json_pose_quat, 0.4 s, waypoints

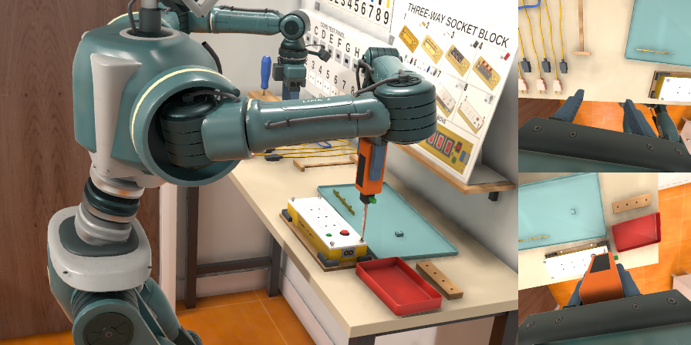R 442 -73 208, 0 0 -100, 1 -100 0, 42. L 440 342 194, 1 0 -100, -18 -98 0, 72. Base. Camera -215 -1203 732, 33 86 -39, 94 -33 6
{"right": {"position": [0.442, -0.073, 0.208], "rotation": [0.002, 1.000, 0.005, 0.002], "gripper": 0.042}, "left": {"position": [0.440, 0.342, 0.194], "rotation": [0.000, -0.996, 0.089, -0.005], "gripper": 0.072}, "base": [0.000, 0.000, 0.000]}

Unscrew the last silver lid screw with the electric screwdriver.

{"right": {"position": [0.443, -0.073, 0.198], "rotation": [0.002, 1.000, 0.005, 0.001], "gripper": 0.029}, "left": {"position": [0.449, 0.307, 0.193], "rotation": [-0.004, -0.991, 0.125, -0.049]}}
